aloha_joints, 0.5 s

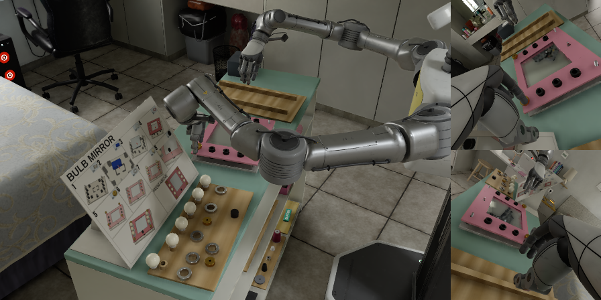R joints 61 58 -40 84 110 -71 -43, 714 -246 948, 5 17 -98, 25 95 18, 36, tips 14 25 134, 26 77 135, 7 77 135, -11 43 72. L joints 77 54 -62 77 114 -69 -46, 735 214 934, 0 1 -100, -17 98 1, 29, tips 13 -20 134, 16 -81 135, 7 -49 73, -11 -45 66. Torso joints 629. Base. Camera 243 1255 1740, 29 -76 -59, -93 -36 -1
[1.336, 0.948, -1.084, 1.341, 1.987, -1.203, -0.802, 0.28, 0.013, -0.020, 0.134, 0.016, -0.081, 0.135, 0.007, -0.049, 0.073, -0.011, -0.045, 0.066, 1.069, 1.009, -0.699, 1.471, 1.917, -1.233, -0.750, 0.35, 0.014, 0.025, 0.134, 0.026, 0.077, 0.135, 0.007, 0.077, 0.135, -0.011, 0.043, 0.072, 0.629, 0.000, 0.000, 0.000]

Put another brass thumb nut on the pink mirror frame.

[1.236, 1.303, -1.093, 1.643, 2.001, -1.047, -0.607, 0.28, 0.014, -0.019, 0.134, 0.016, -0.082, 0.135, 0.007, -0.048, 0.080, -0.011, -0.043, 0.071, 1.073, 1.010, -0.699, 1.469, 1.917, -1.236, -0.748, 0.35, 0.014, 0.025, 0.134, 0.026, 0.077, 0.135, 0.007, 0.077, 0.136, -0.010, 0.043, 0.072, 0.626, 0.000, 0.000, 0.000]
